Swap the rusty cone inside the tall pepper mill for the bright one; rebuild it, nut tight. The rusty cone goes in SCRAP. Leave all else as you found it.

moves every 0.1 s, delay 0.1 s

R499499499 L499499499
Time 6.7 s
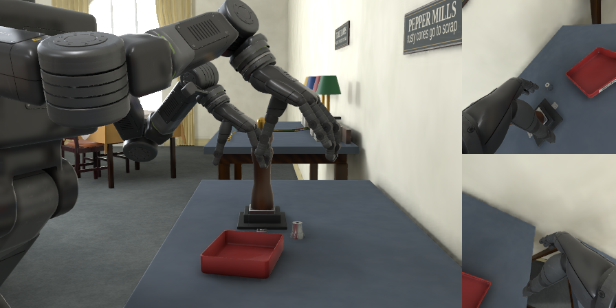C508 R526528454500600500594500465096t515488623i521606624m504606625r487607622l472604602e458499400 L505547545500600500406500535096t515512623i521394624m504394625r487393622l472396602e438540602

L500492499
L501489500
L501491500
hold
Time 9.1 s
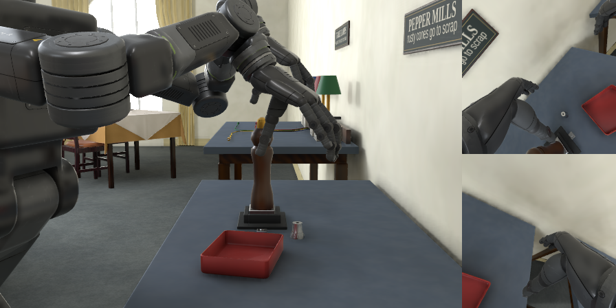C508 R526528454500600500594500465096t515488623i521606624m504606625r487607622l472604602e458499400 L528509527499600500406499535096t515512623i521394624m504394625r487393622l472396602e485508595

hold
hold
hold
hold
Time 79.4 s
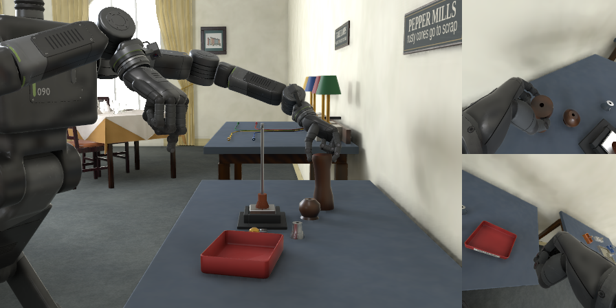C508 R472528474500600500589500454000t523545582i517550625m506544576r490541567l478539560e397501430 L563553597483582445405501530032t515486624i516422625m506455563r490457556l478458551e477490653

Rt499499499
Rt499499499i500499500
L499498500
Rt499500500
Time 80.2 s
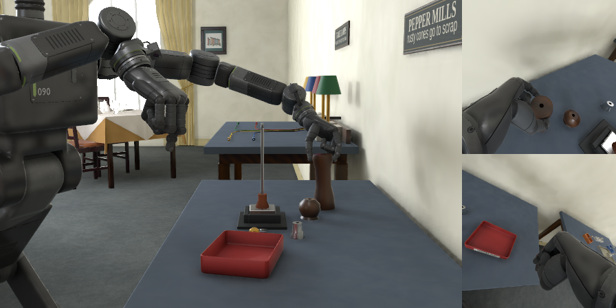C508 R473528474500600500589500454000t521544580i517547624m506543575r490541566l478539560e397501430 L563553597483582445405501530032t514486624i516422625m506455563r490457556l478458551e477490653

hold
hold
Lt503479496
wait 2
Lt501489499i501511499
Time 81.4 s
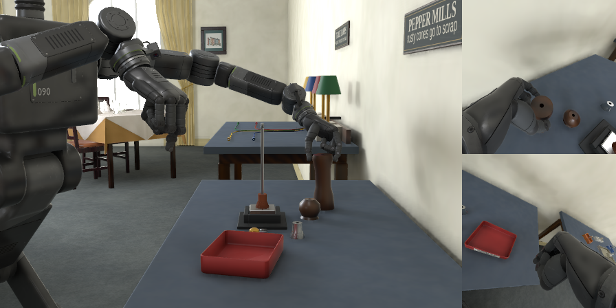C508 R473528474500600500589500454000t521544580i517547624m506543575r490541566l478539560e397501430 L563552597483582445405501530037t514489625i516419626m506455563r490457556l478458551e477490653

R504506514503495497500 L498485504t500506500i499493500m500500506r500504503l501502504
R509512526505491494500 L492476504m500501507r500501505l500501503
R512517536507487492500 L482469499500501500500t501502500i500498500m500500506r500501503l501501505
R515520542508485491500 L470475489t501494500i500506500m500500506r500500507l501501506
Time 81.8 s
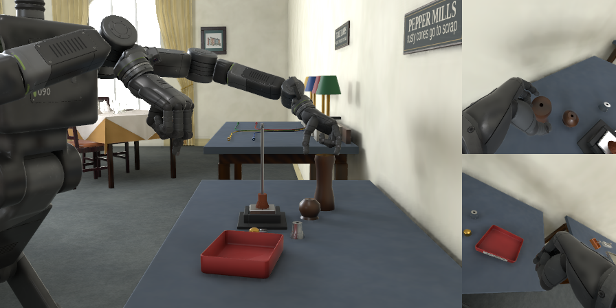C508 R476531481505600504592497461000t521544580i517547624m506543575r490541566l478539560e398504431 L561547598483582445405501530046t514494625i515412626m506456570r490459560l478459554e476488655

R516521545509484490500 L460488480t500489500i500511500
R516521544509484490500 L455506474t500494500i500506500m500500501r500500503l500501502
R516521544509484490500 L456518472500501500500t500501500i500500499m500500501r500500501
R517521544509484490500 L458525472t500498500i500503500
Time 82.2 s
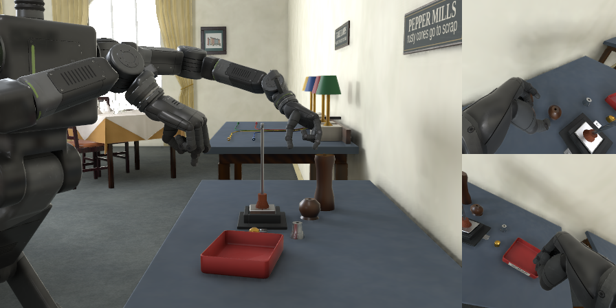C508 R483540499514597518598489481000t521544580i517547624m506543575r490541566l478539560e400512435 L546544591483582445405501531034t515487625i515420626m506456574r490460565l478461560e468485663

R518522545509483490500 L459529473t500491500i500505500
R518523544509483490500 L460530474500501501500
R518522544509484490500 L463530474500502500500t500496500i500505500m500500499e505499497
R517522544509484490500 L469527474t500496500i500505500e508501493
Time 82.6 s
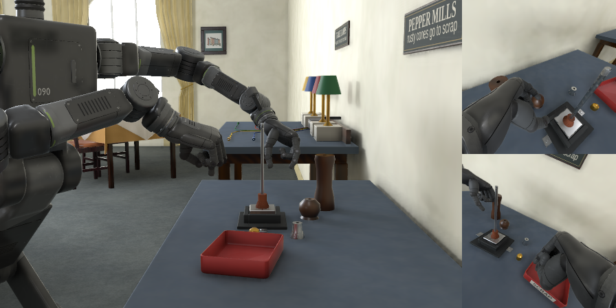C508 R490548517521592533597478502000t521544580i517547624m506543575r490541566l478539560e403521441 L531556581482582446405500532025t515480625i515424625m506456575r490460566l478461559e465487666

R518522544509484490500 L476523475i500505500e511505490
R518523544509484490500 L482521477t500493499i500507499e511508490
R519522543509484490500 L488520477t501484496i502515496m500500497r500500497l501499498e511513489
R519523544509484490500 L491518478t500500499i500501500m500500501r500500501l501500500
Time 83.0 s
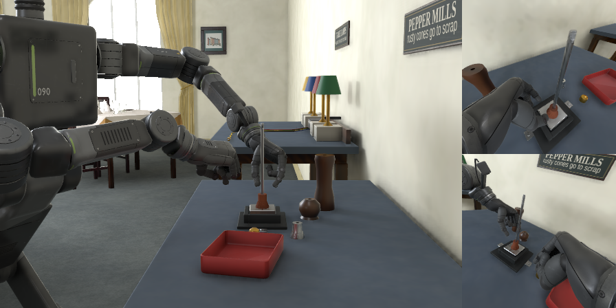C508 R498557536523584548591464519000t521544580i517547624m506543575r490541566l478539560e408528450 L522566572481582446406500533015t515474624i515432625m506457574r490460566l478461559e469488662

R520523543509485490500 L492517481t499505501i499495501r500500501
R521525538507488492500 L495511487t500503502i499497502m500500502
R523524528505493495500 L497505493t500495499i500505499m500500499
R523523519502497497500 Lt500498500i500501500m500499500
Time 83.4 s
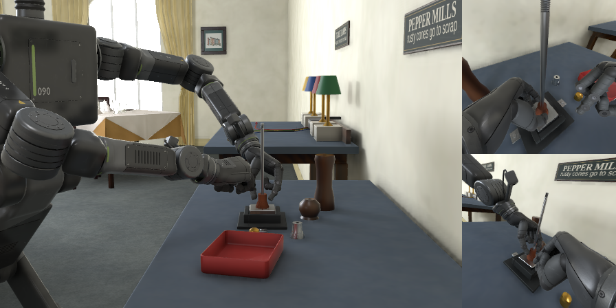C508 R506567553521576561582452531000t521544580i517547624m506543575r490541566l478539560e420525460 L520572565481582446406500533014t515473624i515433625m506457574r490460566l479461559e472494659

R519520512 L499499499500500500500t500495499i500503499m500499500
R512517507 Lt501487497i501511497m500500498r500499498l500499498
R505515502 Lt502478493i503520493m500500497r500500497l500500497
R501511500 Lt502481494i503516495m500500497r500500497l501500497
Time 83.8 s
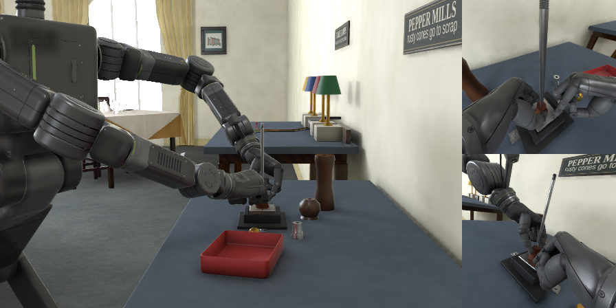C508 R512575557522575562581450532000t521544580i517547624m506543575r490541566l478539560e430519471 L520572565481582446406500533007t515469624i516438624m506456573r490459565l479461558e472495658

Lt501487496i501510497m500500497r500500497l501500498
Lt501490497i501507498m500500497r500500497l501499498
Lt501493498i500504499m500500497r500500497l500500498
Lt502486496i502511497m500500497r500500497l500500498
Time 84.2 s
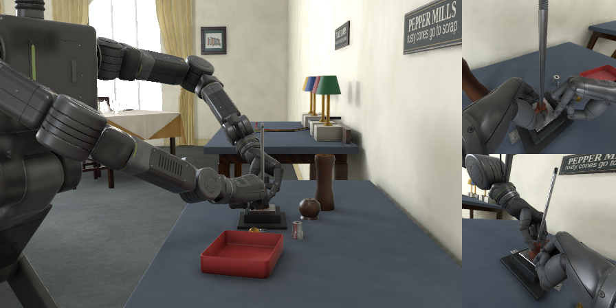C508 R513577557522575562581450532000t521544580i517547624m506543575r490541566l478539560e430520473 L520572565481582446406500533007t515469624i516438624m506456569r490460561l479460555e472495658

Ri500502501 Lt503477491i503520492m500500497l500500498
L499497500t504475490i504522491m500500497r500499498l500499498
L499495500t503474490i504523490m500500497
L499493499m500499498r500499498l500499499
L499491499t504474490l500499499
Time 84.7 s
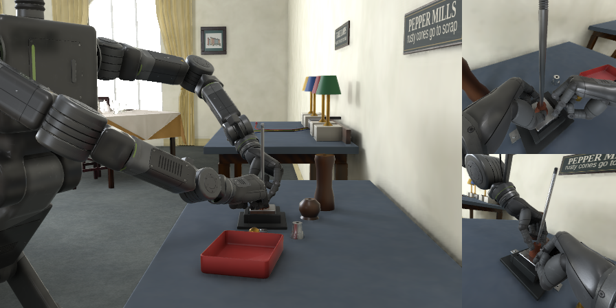C508 R513577557522575562581450532000t521544580i518548625m506543575r490541566l478539560e430520473 L520572565481582446406500533006t515468623i517438624m507456564r490459558l479460552e472495658

Ri499501500 L499491499m500499499r499499499
hold
L499494500
Ri499503501 Lr500498499
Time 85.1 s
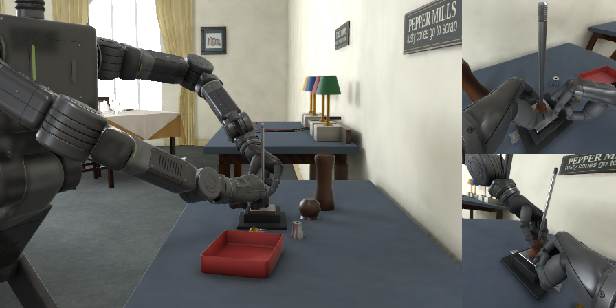C508 R513577557522575562581450532000t521544580i517548624m506543575r490541566l478539560e430520473 L520570565481582446406500533006t514468624i516439624m507455563r490458557l478459551e472494659

hold
L499496500t505472489i504525489
Ri500501500 L499485500t506470487i505527488
R499501499i499500500 L499472499i504528487
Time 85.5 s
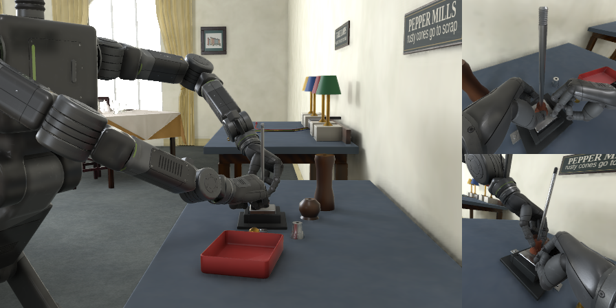C508 R513577557522575562581450532000t521544580i517550625m506543575r490541566l478539560e430520473 L520569565481582446406500533006t514468624i517439624m507455563r490457556l478459551e472493659

Ri499501500 L499459499
L499452499
Ri500498499 L499448499
Ri501494498 L499448499
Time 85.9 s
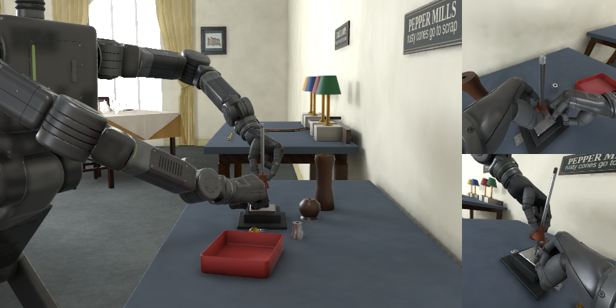C508 R513577557522575563581450532000t521544580i517551625m506543575r490541566l478539560e430520473 L520557565481582446406500533006t515468624i515439624m507455563r490457556l478459551e469489662

L499448499
Ri501494498 L499449500
Ri501493498 L499449500
L499449500
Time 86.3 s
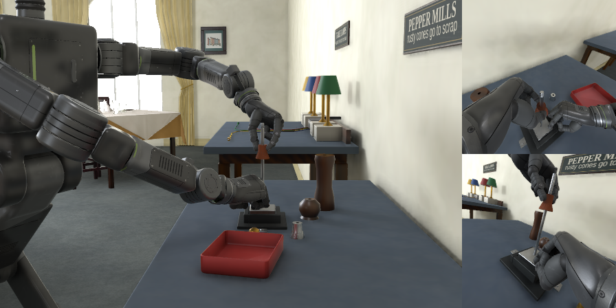C508 R513577557522575563581450532000t521544580i517550625m506543575r490541566l478539560e430520473 L520538565481582446406500533006t515468624i515439624m507455563r490457556l478459551e465485665

Ri500496498 L499449499
R497500499 L498450498
R494491497 L497458489
R489480494i500500499 L495470478
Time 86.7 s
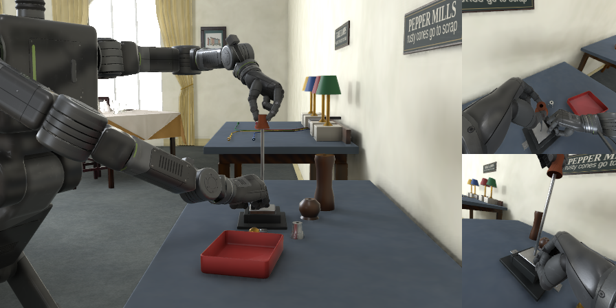C508 R513577557522575562581450532000t521544580i517549625m506543575r490541566l478539560e430520473 L520520565481582446406500533006t515468624i515439624m507455563r490457556l478459551e464483666

R478469489i500499500 L492497465
R467467482i500501501 L490522456
R457470478i500501501 L489535451500499500500e529495471
R452475478 L489536451e529497467
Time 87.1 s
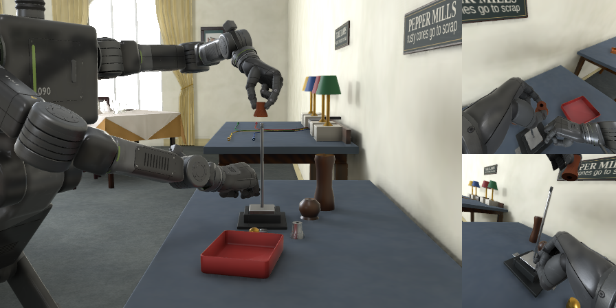C508 R505568553522575562581450532000t521544580i517547624m506543575r490541566l478539560e422524462 L518516553481582446406500533006t516468624i515439624m507455563r490457556l478459551e472482659

R449480479i499500500 L490532452e529501463
R448482480 L490534453e528509461
R448483480 L490533453500499500500
R448483480 L490533453
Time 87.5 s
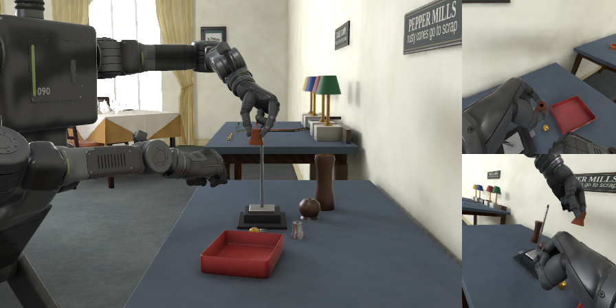C508 R486559544523575562581450531000t521544580i517548625m506543575r490541566l478539560e403532449 L514530534482582446405500532006t516468624i515439624m507455563r490457556l478459551e483482645

R448483479 L490532452
R448483480 L490533452
R449483480 L490533452500499500500e514523449
R452484481 L490533453e509525450
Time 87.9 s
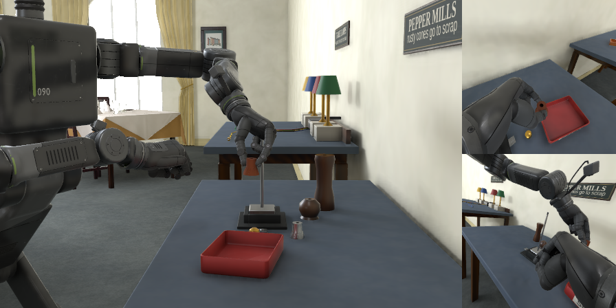C508 R466553536523575562581450531000t521544580i517548624m506543575r490541566l478539560e385532439 L511544515482582446405500532006t516468624i515439624m507455563r490457556l478459551e492490627

R461487485 L491536456e505527453
R471490490 L492541462e500531458
R485495496 L495548475500499499500e496533469
L497551487e492534480
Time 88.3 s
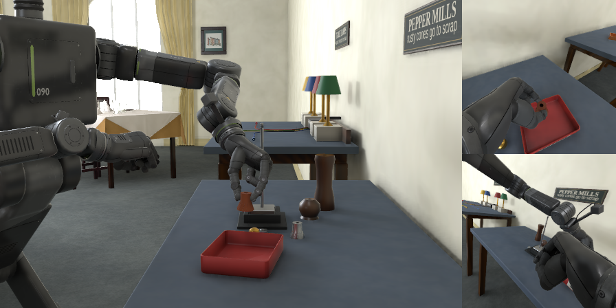C508 R451548530522575562581450531000t521544580i517548624m506543575r490541566l478539560e370527433 L507559497482582446405500531006t516468624i515439624m507455563r490457556l478459551e494501608

L499546496t502470487e491530489
L500535501e492523495
R499499501 L500522502e495515498
L499513502e497509499
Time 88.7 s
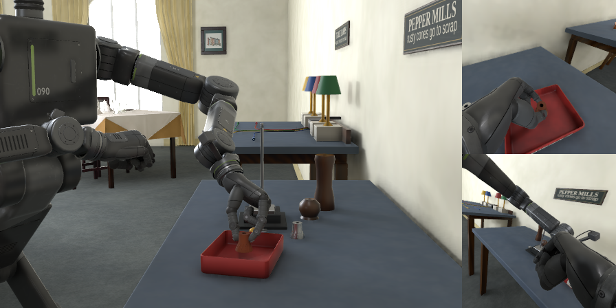C508 R450547529522575562581450532000t521544580i517548624m506543575r490541566l478539560e369526432 L506577493483582446405500531006t516467624i515439624m507455563r490457556l478459551e491512602

L499505500
hold
hold
hold
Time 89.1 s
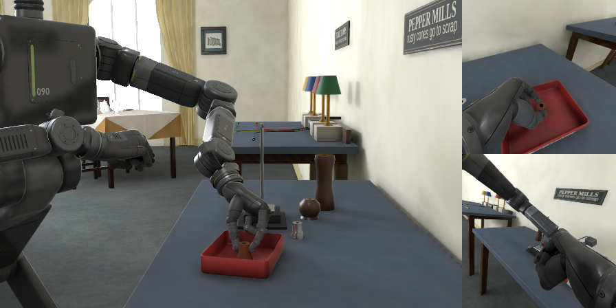C508 R449547529522575562581450532000t521544580i517548624m506543575r490541566l478539560e369526432 L506580493483582446405500530006t515467624i515439624m507455563r490457556l478459551e490514601

hold
hold
R500500502 L500500502
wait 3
Lt502477491i504522491
Lt500492498i501508498
Lt500501500i500499500
Lt500501500i500499500
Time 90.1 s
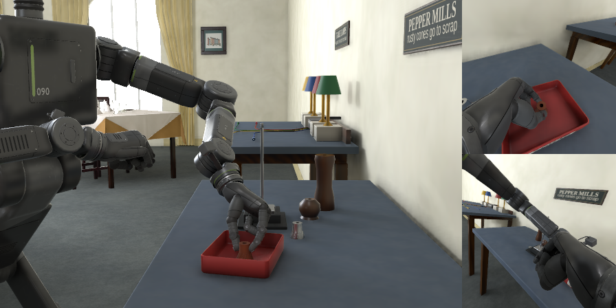C508 R450548530522575562581450532000t521544580i517548624m506543575r490541566l478539560e369526432 L507581494483582445405501530007t515468624i515438625m507455563r490457556l478459551e490515602

Lt500501500i500498500
Lt500502500i500498500
L499497500t500503500i500497500
L499487500t500510500i500491500m500499503r500500503l500501503
L500473501m500501506r500502506
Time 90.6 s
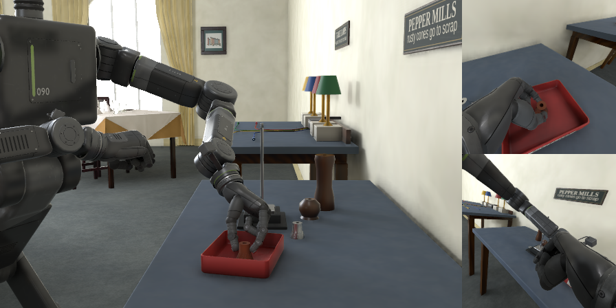C508 R450548530522575562581450532000t521544580i517548624m506543575r490541566l478539560e369526432 L506581494483582446405500530012t515471624i515435625m507455563r490457556l478459551e490515602

L504459503500501500500t500506500i500495500m500500506r500504505l501503504e509473508
L509450506500503500500m500500506r500502505l501501504e511462512
L517448511500505500500t500503500i500497500m500501505r500499503l501501504e510457516
L524450516500507500500m500501504r500499503e507455520
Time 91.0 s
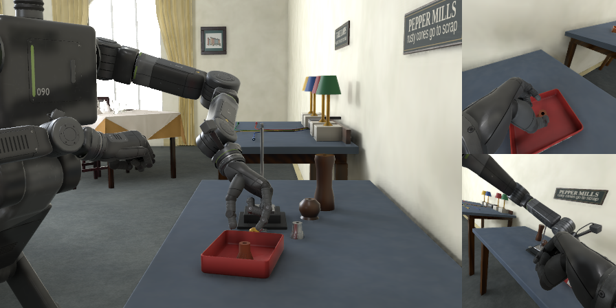C508 R450548530522575562581450532000t521544580i517548624m506543575r490541566l478539560e369526432 L508567495482582446405501532024t515480624i515427625m507455570r490460562l479461556e493505604

L527453519500509501500m500501503r500500502l500500502e504454520
L529453520500510501500e502452516
L529456520500510500500r500501501e499455515
L530458521500509500500
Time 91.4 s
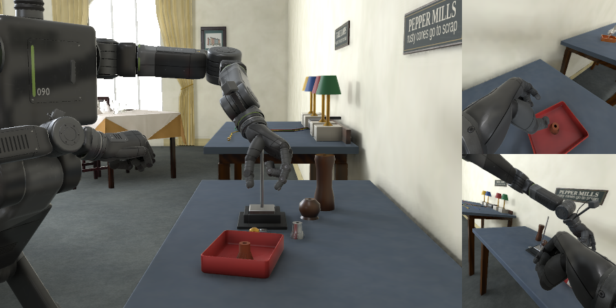C508 R450547530522575562581450532000t521544580i517548624m506543575r490541566l478539560e369526432 L518549501476582448409500542027t515482624i515424625m507456574r490459565l479461559e495488612

L531466525500509500500
L532475529500510500500i500499500
L530492534500511500500t500499500i500500501
L528509537499512500500t501490499i501509499m500500498r500500499l500500499
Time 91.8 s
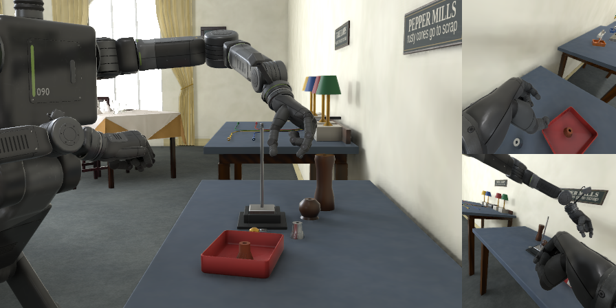C508 R450548530522575562581450532000t521544580i517548624m506543575r490541566l478539560e369526432 L531535511470582452415500553027t515482624i515424625m507456574r490460566l479461559e494479618

L523527538500510500500t500498500i500502500m499500500r500499500l501500500
L518538535500508500500t500494499i500506499r500499500
L513544531500507500500t499503501i499498501m500500501r500500501l500500501
L511547528500506500500e495531501
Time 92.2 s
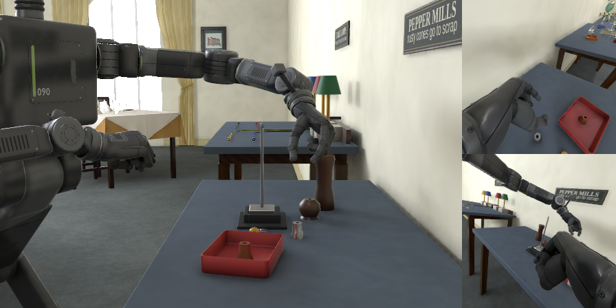C508 R450548530522575562581450532000t521544580i517548624m506543575r490541566l478539560e369526432 L540543525463582456423500564020t516477624i516428625m506456574r490459566l479461559e493492624

L509547527500505499500e495529499
L509546526500504499500t500501500e496528495
L508540523500504499500e496525493
L505530517500503500500
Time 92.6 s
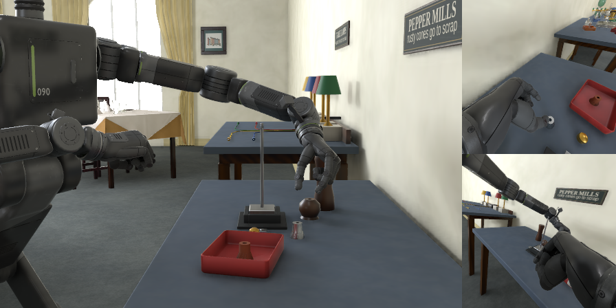C508 R450547530522575562581450532000t521544580i517548624m506543575r490541566l478539560e369526432 L545562536460582458428500569023t515480625i515427626m506456574r490460566l478461560e491504623

L502517510
hold
hold
L499499499
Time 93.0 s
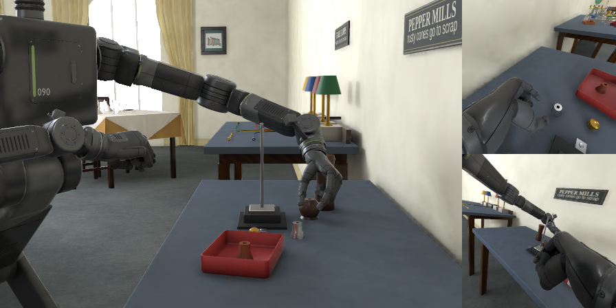C508 R450548530522575562581450532000t521544580i517548624m506543575r490541566l478539560e369526432 L547571541459582459429500571023t515480624i515427626m506456574r490460566l478461560e490509621

hold
hold
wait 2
L499498499
hold
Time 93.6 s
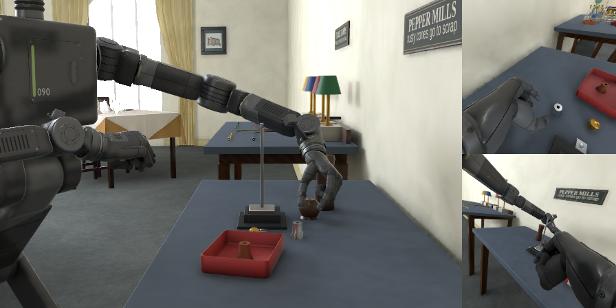C508 R450548530522575562581450532000t521544580i517548624m506543575r490541566l478539560e369526432 L547571541459582459429500571023t515480624i515427626m506456574r490460566l478461560e490509621

hold
L499498500
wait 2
L493506494t500499500i500501500
L487513487t500497500i500504500
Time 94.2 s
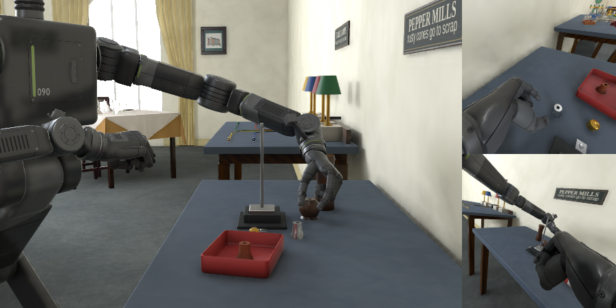C508 R450548530522575562581450532000t521544580i517548624m506543575r490541566l478539560e369526432 L547571541459582459429500571023t515480624i515427626m506456574r490460566l478461560e490509621

L483519482t500496499i500504499
L484518483t501491498i501509498m500500498r500500498l501500498
L485517485t500499500i500502500m499500500r500500499l501500500
L487513488t500495499i500506499m500500499r500500499l500500499
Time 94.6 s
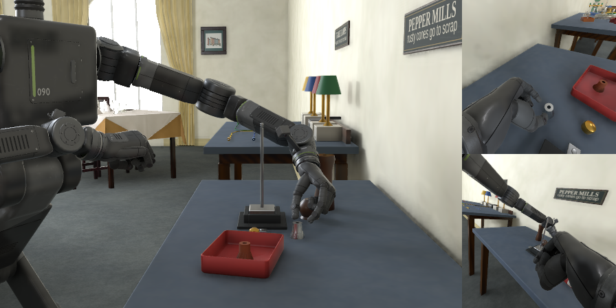C508 R450548530522575562581450532000t521544580i517548624m506543575r490541566l478539560e369526432 L541578535459582459429500571013t516473623i516434624m506456573r490460565l479461559e489512619

L491507493t499503501i499497501m500500501r500500501l500500501
hold
L499500500t500503501
Lt500498500i500502500
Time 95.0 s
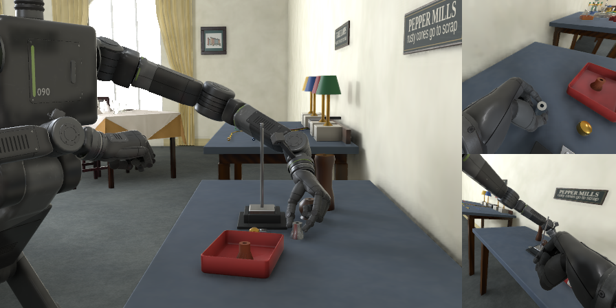C508 R450548530522575562581450532000t521544580i517548624m506543575r490541566l478539560e369526432 L538581532459582459429500571016t515475624i515432625m506457574r490460566l479461560e488514619

Lt500495500i500505500
Lt500495500i500505500
L499498500t500496500i500505500
Lt500496500i501506500
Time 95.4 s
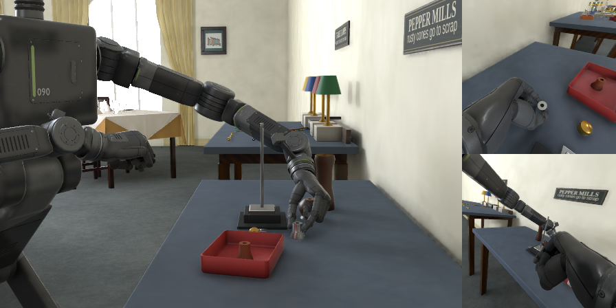C508 R450548530522575562581450532000t521544580i517548624m506543575r490541566l478539560e369526432 L538581532459582459429500571010t515471624i515436626m506456574r490460566l479461560e488515618

Lt500498499i500503499
Lt501493498i501508497m500500499r500500498l500500498
Lt501487496i502513495m500500497r500500497
L499498500t501485495i502514495r500500497l501500497
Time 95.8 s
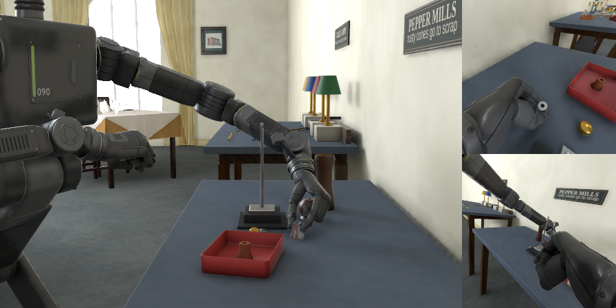C508 R450548530522575562581450532000t521544580i517548624m506543575r490541566l478539560e369526432 L538581532459582459429500571008t515470624i515438625m506456573r490460565l479461559e488515618

L499492500t502484496m500500497r500500497
L499487500t502485496m500500497r500500497l501499497
L500484500m500500497r500500497
L499486500m500500497r500500497l500500498
